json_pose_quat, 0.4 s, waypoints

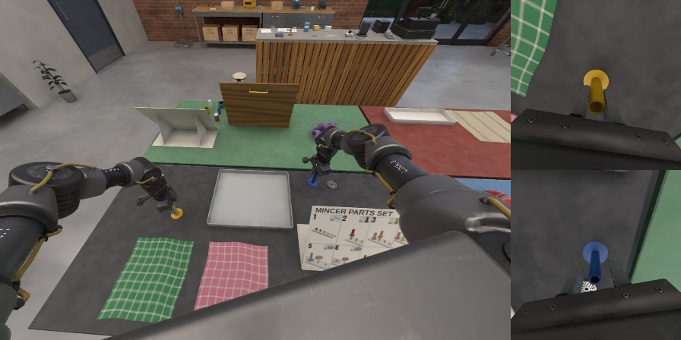R 592 -474 56, 0 0 -100, 100 0 0, 42. L 583 266 57, 0 0 -100, 100 0 0, 23. Base. Head -14 50. Camera 125 -19 797, 62 -16 -77, -25 -97 0
{"right": {"position": [0.592, -0.474, 0.056], "rotation": [0.001, -0.706, -0.708, 0.001], "gripper": 0.042}, "left": {"position": [0.583, 0.266, 0.057], "rotation": [0.001, -0.706, -0.708, 0.000], "gripper": 0.023}, "base": [0.000, 0.000, 0.000], "head": [-0.249, 0.880]}

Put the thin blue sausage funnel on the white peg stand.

{"right": {"position": [0.592, -0.475, 0.057], "rotation": [-0.001, -0.708, -0.706, 0.001], "gripper": 0.010}, "left": {"position": [0.582, 0.266, 0.058], "rotation": [0.002, -0.706, -0.708, 0.001], "gripper": 0.015}, "head": [-0.249, 0.882]}
